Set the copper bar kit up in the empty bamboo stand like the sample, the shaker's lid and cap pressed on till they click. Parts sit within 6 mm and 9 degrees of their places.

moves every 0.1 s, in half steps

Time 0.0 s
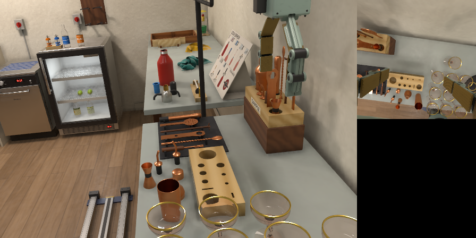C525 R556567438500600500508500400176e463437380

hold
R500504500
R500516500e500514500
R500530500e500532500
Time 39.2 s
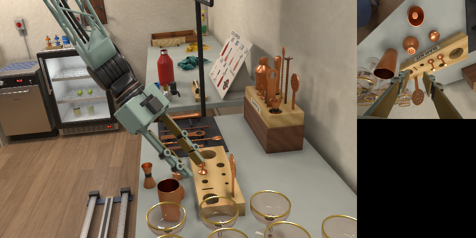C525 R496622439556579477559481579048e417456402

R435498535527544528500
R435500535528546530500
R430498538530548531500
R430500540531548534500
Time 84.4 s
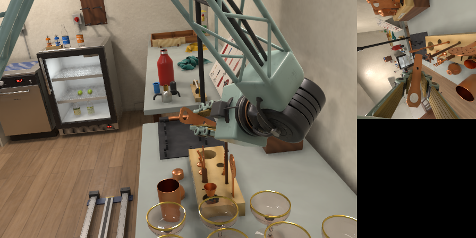C525 R507592439460541582467577445029e469465356

R503530429471566562500
R496540444470564566500
R496550461471562568500
R501558485472558566500
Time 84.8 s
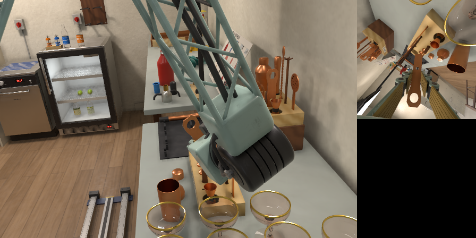C525 R507601428482542589413535465028e466462346

R508562503473554561500
R512560515478542547500
R512550515485530533500
R507536511492516518500
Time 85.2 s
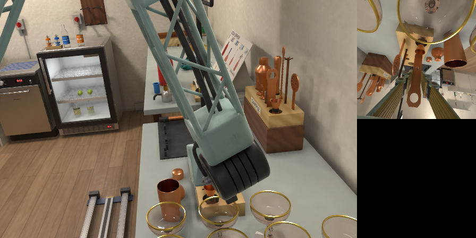C525 R509613430491549586401501489028e468464349

R501524503496508505500
R500514500
R500506500498500499500
hold
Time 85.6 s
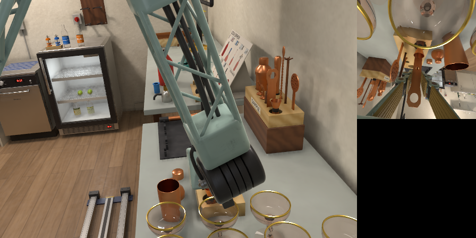C525 R509616431493551586400500491028e470465350

R500500500
hold
hold
R500504500
R500508500
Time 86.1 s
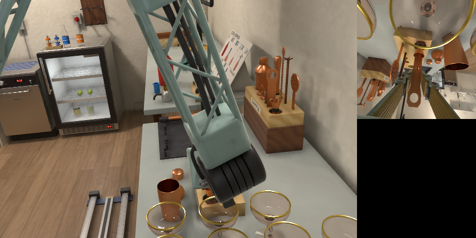C525 R509617431493551586400500491028e470465350

R500512500501500503500
R500512500
R500510500
R500506500
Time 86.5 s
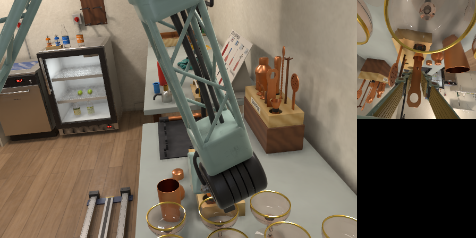C525 R509619431492550586400499491028e473467350

hold
hold
hold
R500510500
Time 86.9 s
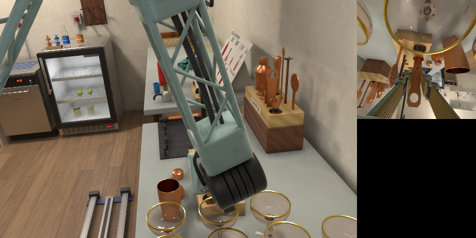C525 R509620431492550586400499491028e473467351

R500520500
R500528500
R500530500
R500526500
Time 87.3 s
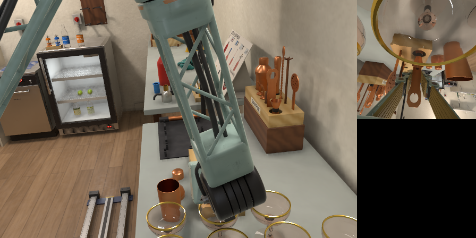C525 R509626431492550586400499491028e478471351

R500516500
R499506497
hold
R500502500498500499500
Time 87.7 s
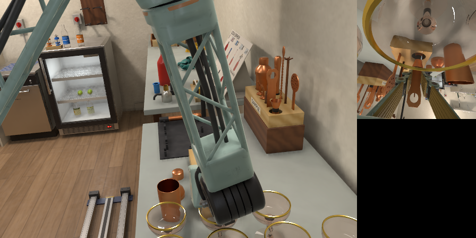C525 R509627431492550586400499491028e480472352

hold
R500502500498500499510
R500502500500502500509
hold
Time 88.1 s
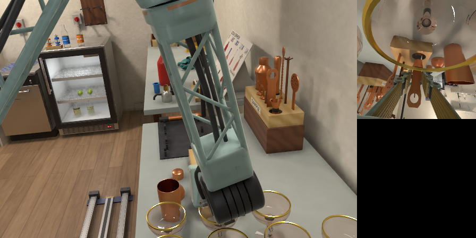C525 R509627431493550586400499492038e480472352

hold
R499498497
R500492487
R502484475
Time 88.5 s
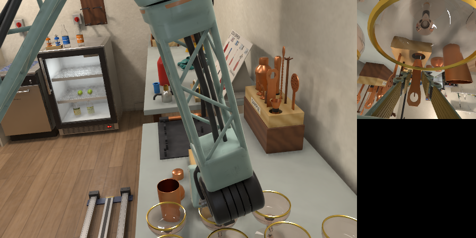C525 R509626429493550586400499492038e479472351

R503472459500498500500
R501456448499498497500
R491430459498492493500
R478408482497486489500
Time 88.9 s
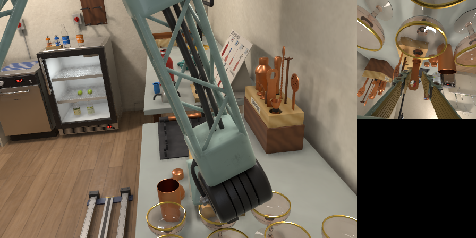C525 R508614420492551586401503489038e470465343

R473400512496480486500
R471406537497474484500
R476432572497468484500
R481458595496466486500
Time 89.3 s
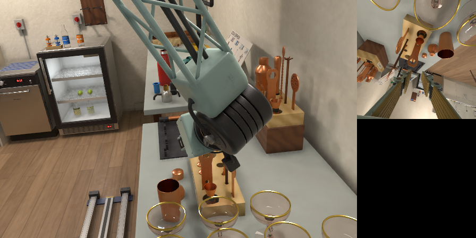C525 R503597430482556581406514469038e451454347

R482486610496464488500
R480504616497466489500
R480520618497468491500
R478526615498470493500
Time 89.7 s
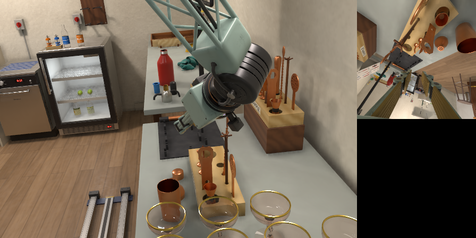C525 R498598454466563570419518445038e453457363

R481532614498472493500
R481536614498474493500
R478538615498474493500
R481540614498474493500
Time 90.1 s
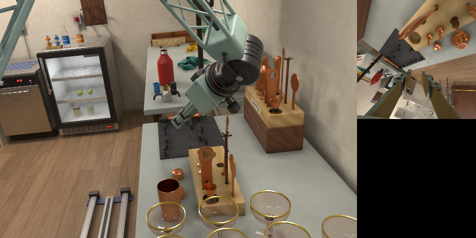C525 R494606479455567559433518428038e459465381

R481540614498474493500
R482540612499474491500
R484540613499474491500
R484540613499474491500
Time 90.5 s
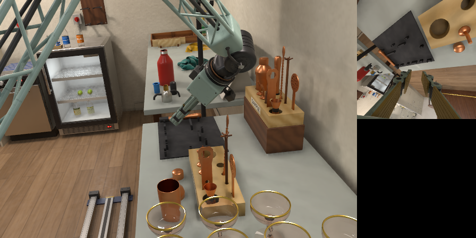C525 R491614502448572545452518414038e464478402

R484540613498474493500
R482540612500476494500
R485542609501476492500
R484540606501476492500
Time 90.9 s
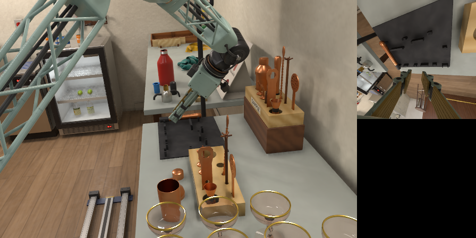C525 R488622525444577531472517406038e466494423

R486540605499478491500
R489538602499478489500
R494534599501478490500
R500534595501478492500
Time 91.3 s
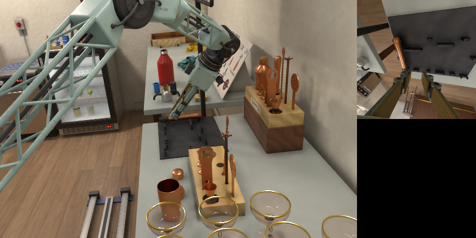C525 R487629546445581517491515402038e466513443

R503530585499480489500
R508524577499482485500
R509514562499486485500
R511512548501490485500
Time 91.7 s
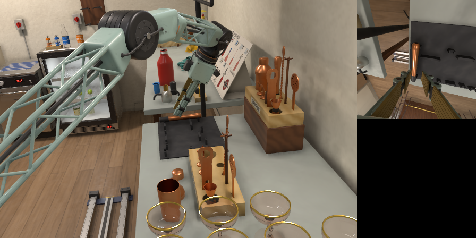C525 R489633561452587507506512401038e465535458

R508506532503494486500
R508502520501496490500
R505502510
R501504504503500499500
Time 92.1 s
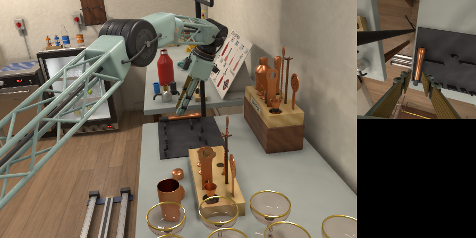C525 R490633565457590506510511401038e463541462

hold
hold
hold
hold
hold
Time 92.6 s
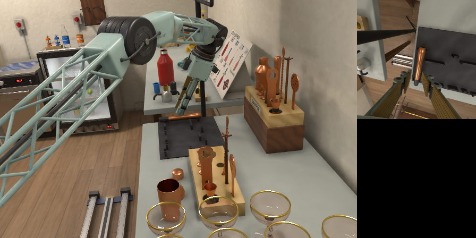C525 R490633565457590507510512401038e463539461

R500512500500500500497
R501524498
R501536498
R498538499
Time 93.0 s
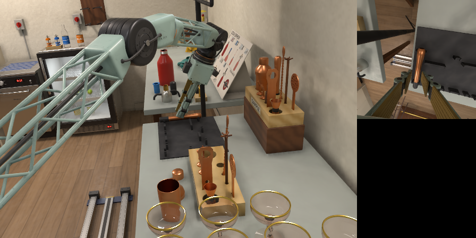C525 R490638564457590507510512401035e463540461

R500532500
R500520500
R500508500
hold
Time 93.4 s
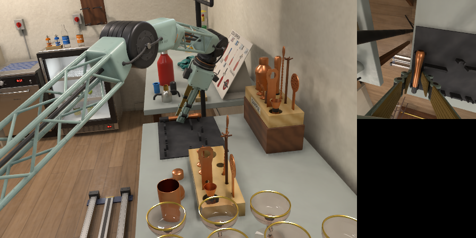C525 R490643564456590507510512401035e464542462

hold
hold
hold
R500500500500500500472
hold
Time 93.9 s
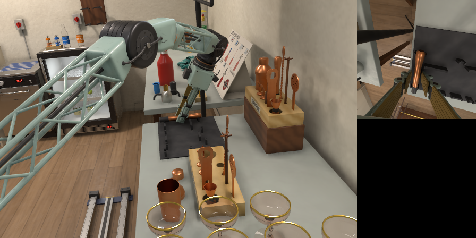C525 R490643564457590507510512401033e463542462

hold
hold
hold
hold
R500498500
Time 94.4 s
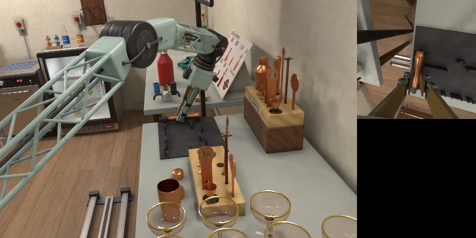C525 R490643564457590507510512401019e463542462

R500486500
R499470497498500499500
R492456491495500496500
R482452484490500492500
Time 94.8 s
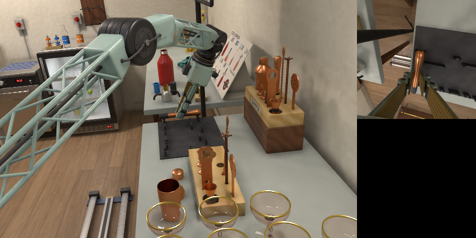C525 R489637564457590506510511401019e462539461

R472466459478504482500
R466484436471506473500
R477484423473508466500
R495476420479508461500
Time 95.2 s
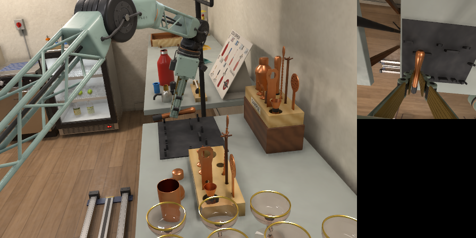C525 R484632552473596493505494400019e450520458

R509466415482510458500
R520462408484512454500
R530462403484512453500
R537466401484514453500
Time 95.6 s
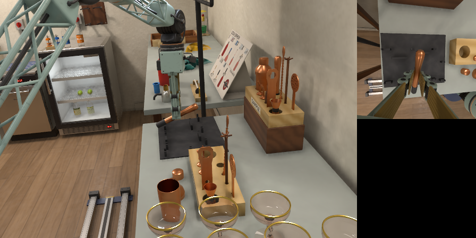C525 R488625532502599486492486401019e437497447

R544470399484514453500
R547470398484514453500
R547468398485514451500
R547468398485514451500
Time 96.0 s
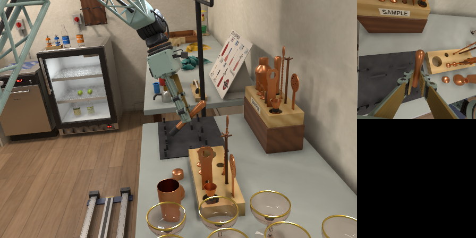C525 R497619510533591476476484404019e427483437

R545468397487512451500
R547468398487512451500
R547470398489512452500
R547474396489512452500
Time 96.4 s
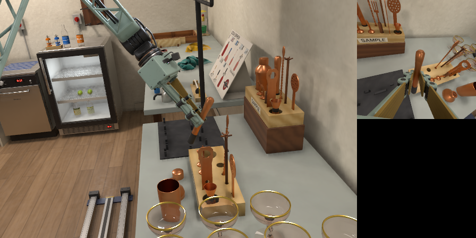C525 R507612488559574467463488408019e421476432

R544478399489512452500
R542482406491510453500
R535494421492510460500
R527506439493508470500
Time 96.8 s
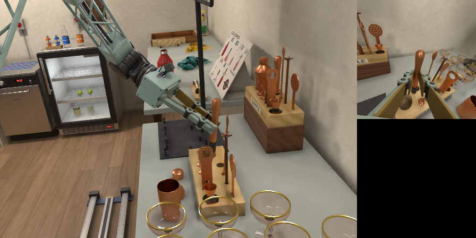C525 R516609468577550461455498411019e421476432

R516514465496506482500
R508518484
R504516495499502497500
R503510499
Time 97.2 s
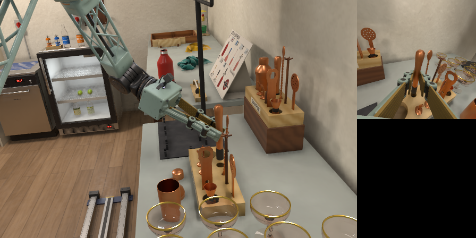C525 R518612463580543458453500412019e424480436

R500504500
hold
hold
R500510500
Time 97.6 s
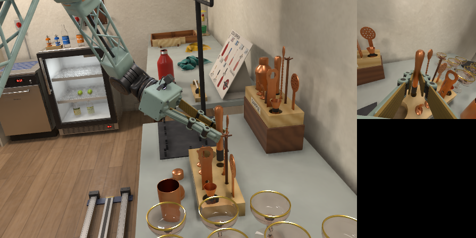C525 R518613463580543458453500412019e424480436

R501520498498500499500
R503528499
R500528500
R500530500
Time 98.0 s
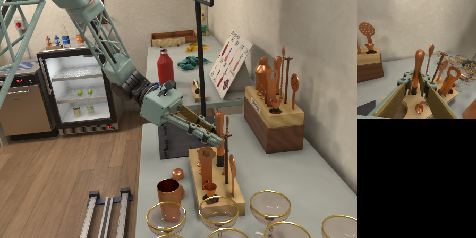C525 R518618463580542457453500412019e425484440

R500532500
R500532500
R498528499
R500520500
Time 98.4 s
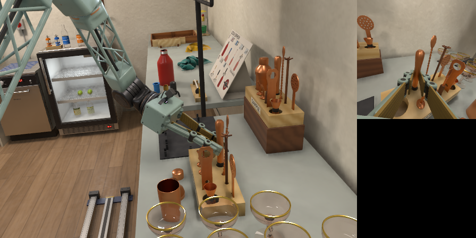C525 R518625463580542457453500412019e427488443

R500512500
hold
hold
R500502500499500502510
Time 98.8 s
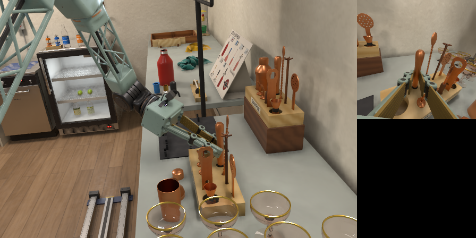C525 R518626463580542457453500412019e427489444

hold
hold
hold
R492496504
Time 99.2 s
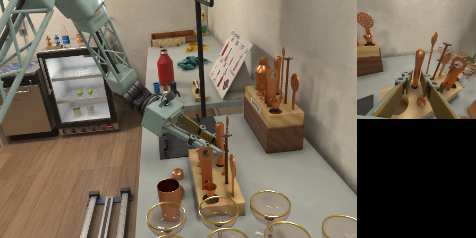C525 R518626463580542457453499412030e427489444

R482492509
R467480516502502501500
R451470521501502503500
R442462508508506509500
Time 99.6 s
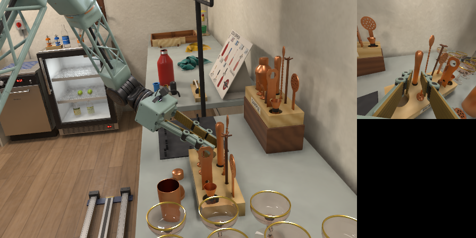C525 R511622466579543457453500412030e422486443

R447462476518516521500
R453464444530526531500
R451476431535530539500
R449482424539532542500
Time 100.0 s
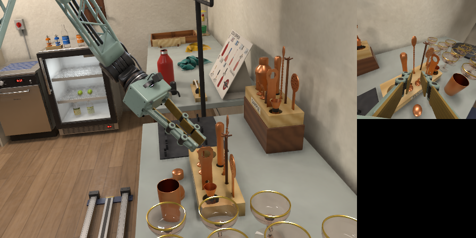C525 R500615457563564457440505420030e418470425

R453482419540534543500
R458482417541534541500
R466484419540532539500
R471486423539532536500
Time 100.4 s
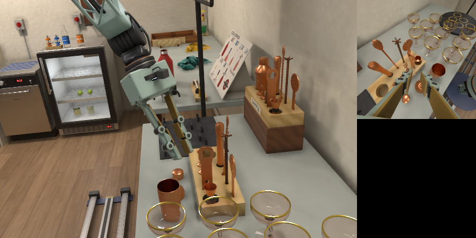C525 R491612440533589469422508438030e418454395

R474488426535530533500
R477488429534528530500
R480488434530526525500
R482490439527524522500
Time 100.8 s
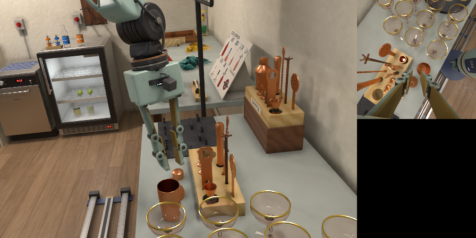C525 R486609425510599489410504457030e417446372

R485492455520518517500
R491494472513512511500
R496498488504506506500
hold
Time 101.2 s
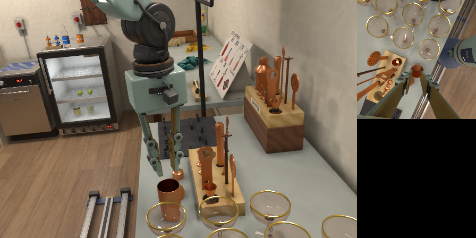C525 R483608418501600501406501466030e415443363

hold
hold
R500500500500502500540
R500508500500502500540
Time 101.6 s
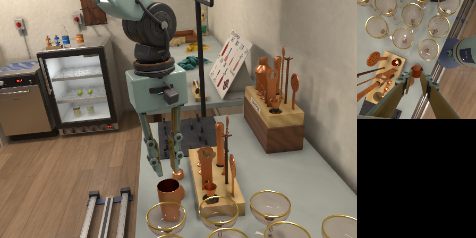C525 R483608418500600500406500466030e416444363

R499516497500500500540
R500528500499500502540
R499534497500500500533
R500544500
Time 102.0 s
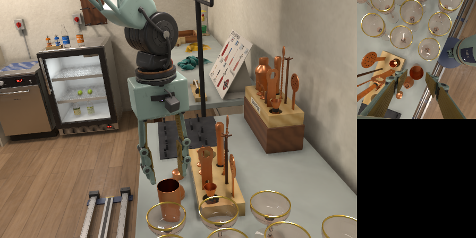C525 R483614418500600500406500466074e419445366

R498546499500500500500
R502546501
R500540500
R500530500
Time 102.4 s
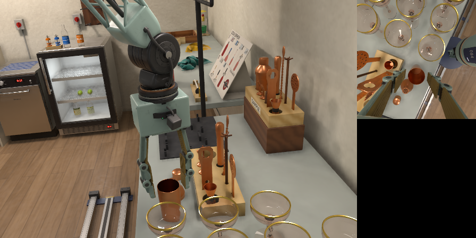C525 R483623418499600499406499466078e425448371

R500520500
hold
R500502500
hold
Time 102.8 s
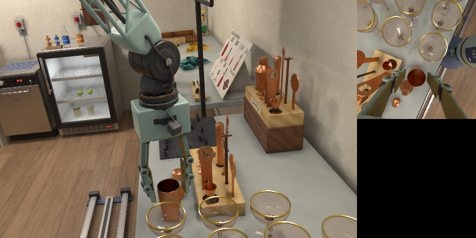C525 R483626418500600500406500466078e427448372

hold
R498500499500500500467
hold
R500500500
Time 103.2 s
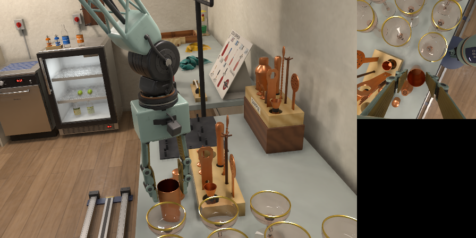C525 R483626418500600500406500466059e427448372

hold
hold
hold
R500492500
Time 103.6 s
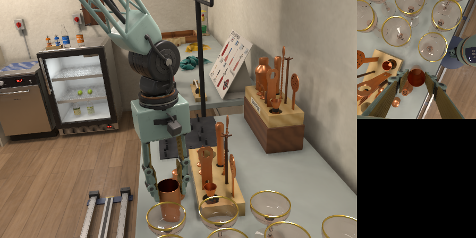C525 R483626418500600500406499466057e427449372

R500482500
R501462509500498500500
R507442523500492500500
R515430545500484500500
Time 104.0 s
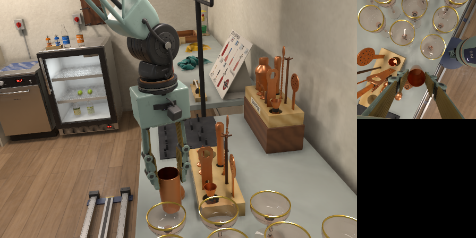C525 R484616421500600500407500463057e422446369

R524430567502474501500
R528436585501470503500
R532446595504468501500
R536456601506468500500
